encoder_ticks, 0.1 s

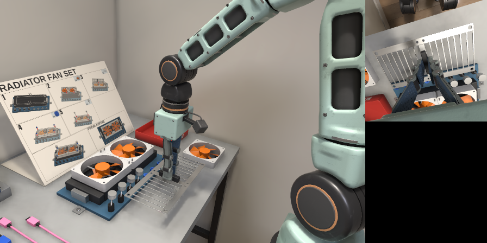R joints 27 10 23 124 -6 47 -10, 400 -36 84, 0 0 -100, -17 98 0, 11. Torso joints 235. Base. Camera 54 441 505, 51 -75 -42, -80 -59 9
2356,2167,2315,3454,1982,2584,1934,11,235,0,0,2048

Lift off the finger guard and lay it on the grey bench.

2342,2210,2304,3478,1954,2520,1960,8,235,0,0,2048
